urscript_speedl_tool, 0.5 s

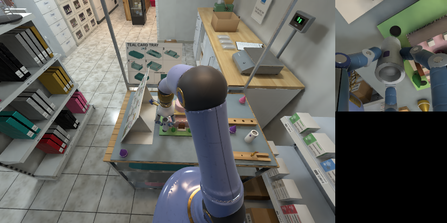R -11 626 445, -2 100 -3, 88 3 48, 32, tips 0 -25 145, 20 11 145, -21 12 145. Base. Camera 757, 0 77 64, 100 0 0

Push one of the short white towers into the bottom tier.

speedl(in_tool([0.017, 0.002, 0.040, 0.00, 0.00, 0.00]), a=5)
rq_move(223)
set_thumb([0.000, 0.000, 0.000])
set_index([0.003, -0.001, 0.002])
set_middle([0.000, 0.000, 0.000])
set_base([0.000, 0.000, 0.000])
